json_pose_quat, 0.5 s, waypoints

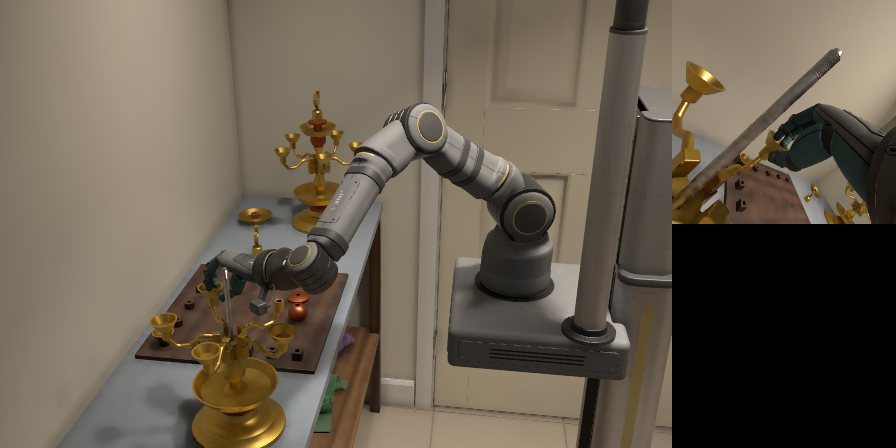R 562 258 220, 52 -24 -82, 74 -36 57, 14, tips 12 26 105, 20 53 105, 6 53 105. Base. Camera 146 1336 857, 17 -89 -42, -98 -18 -2
{"arm": {"position": [0.562, 0.258, 0.220], "rotation": [0.253, 0.808, 0.507, 0.163], "gripper": 0.014, "thumb": [0.012, 0.026, 0.105], "index": [0.020, 0.053, 0.105], "middle": [0.006, 0.053, 0.105]}, "base": [0.000, 0.000, 0.000]}

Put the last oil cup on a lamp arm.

{"arm": {"position": [0.550, 0.261, 0.267], "middle": [0.006, 0.052, 0.106]}}
